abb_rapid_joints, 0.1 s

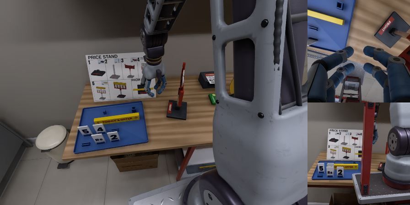R joints -4 24 118 -1 37 85, 680 27 1062, 1 -1 -100, 17 -98 1, 17, tips 18 -16 147, 18 17 147, -18 17 147, -18 -17 147. Torso joints 534. Base. Head -17 47. Camera 213 167 1505, 65 -19 -73, -29 -96 0
MoveAbsJ [-3.7,24.0,118.1,-1.2,37.5,84.6], vmax, fine, tool0;
g_MoveTo 16.8;
Set_thumb [18.5,-16.2,146.8];
Set_index [18.4,16.6,147.0];
Set_middle [-18.4,16.7,146.9];
Set_ring [-18.4,-16.5,146.9];
Set_torso [534.1];
Set_base [0.0,0.0,0.0];
Set_head [-16.6,47.3];

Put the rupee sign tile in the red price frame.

MoveAbsJ [-10.1,25.8,119.4,-0.4,34.2,77.4], vmax, fine, tool0;
g_MoveTo 16.7;
Set_index [18.4,16.5,147.0];
Set_middle [-18.4,16.6,146.9];
Set_ring [-18.4,-16.4,147.0];
Set_base [0.0,-0.2,0.0];
